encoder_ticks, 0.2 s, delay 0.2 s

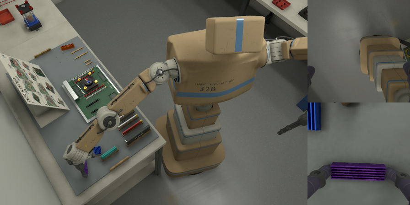R joints 63 65 -114 22 -53 39 59, 227 -733 25, 1 0 -100, 100 6 1, 76, tips 0 -47 146, 0 45 147. L joints 143 28 -125 105 -73 42 -111, 369 254 360, 0 0 -100, 0 -100 0, 126, tips 0 75 146, 0 -74 147. Torso joints 555. Base. Camera 634 -439 1388, -46 10 -88, 22 97 0
2760,2791,750,2295,1440,2491,2721,76,0,-47,146,0,45,147,3679,2364,631,3241,1219,2527,788,126,0,75,146,0,-74,147,555,0,0,2048

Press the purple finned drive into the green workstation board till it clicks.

2794,2824,804,2343,1380,2421,2667,59,0,-20,142,0,9,138,3679,2364,631,3242,1219,2527,788,126,0,75,146,0,-74,147,555,0,0,2048
